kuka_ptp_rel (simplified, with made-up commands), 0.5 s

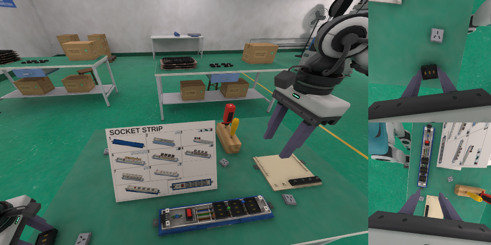R joints 126 75 -103 119 -71 104 -38, 350 -340 1107, 0 0 -100, 99 -11 0, 61. L joints 83 76 -110 109 79 -65 133, 372 391 826, 0 0 -100, -99 -12 0, 50. Torso joints 409. Base. Camera 154 -21 1391, 77 -19 -61, -24 -97 0

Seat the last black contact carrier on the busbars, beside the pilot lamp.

L: PTP_REL {A1 3.09, A2 2.41, A3 2.94, A4 2.80, A5 2.29, A6 -5.59, A7 -0.76}
L: GRIP(40.0)
